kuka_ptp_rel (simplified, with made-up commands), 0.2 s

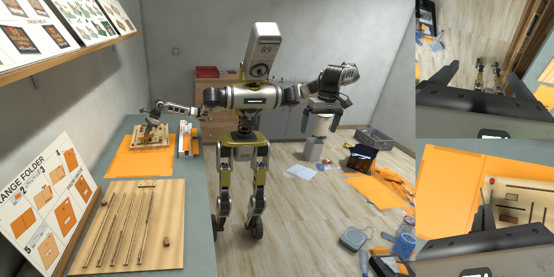R joints -50 3 97 111 -120 81 -12, -76 -619 938, 24 -45 -86, -89 -46 0, 3. L joints 130 30 -110 81 -56 97 -133, 464 156 1226, 0 0 -100, 0 -100 0, 110. Torso joints 466. Base. Camera 1208 -337 1603, -87 7 -48, 8 100 2

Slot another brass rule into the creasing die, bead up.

R: PTP_REL {A1 -1.53, A2 -2.17, A3 4.22, A4 -5.91, A5 0.90, A6 -1.69, A7 -1.15}
R: GRIP(0.2)
L: PTP_REL {A1 -0.12, A2 0.03, A3 -0.06, A4 0.12, A5 -0.07, A6 -0.17, A7 0.04}
SET_torso({t1 1.3})
